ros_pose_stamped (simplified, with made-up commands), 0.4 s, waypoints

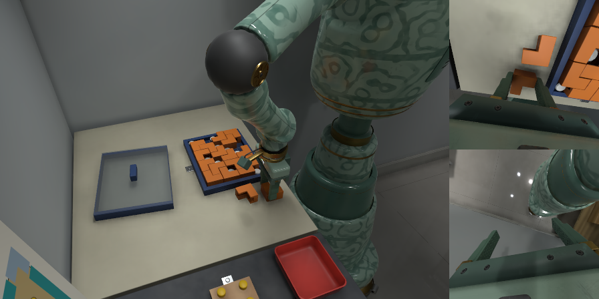R 130 -282 784, -26 4 -96, 3 100 3, 110. L 83 354 778, 0 -1 -100, 83 -56 1, 46. Base. Camera -202 898 1410, 48 -60 -64, -78 -63 0
right_pose: {position: {x: 0.1305, y: -0.2823, z: 0.7844}, orientation: {x: -0.012, y: -0.991, z: -0.017, w: 0.133}}
right_gripper: {position: 0.1100}
left_pose: {position: {x: 0.0834, y: 0.3545, z: 0.7784}, orientation: {x: 0.882, y: 0.471, z: -0.001, w: 0.006}}
left_gripper: {position: 0.0455}
base: {forward: 0.0000, left: 0.0000, turn_left: 0.000}

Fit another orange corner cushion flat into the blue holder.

right_pose: {position: {x: 0.1305, y: -0.2823, z: 0.7843}, orientation: {x: -0.012, y: -0.991, z: -0.017, w: 0.133}}
left_pose: {position: {x: 0.0841, y: 0.3549, z: 0.8077}, orientation: {x: 0.882, y: 0.470, z: -0.001, w: 0.006}}
left_gripper: {position: 0.0425}
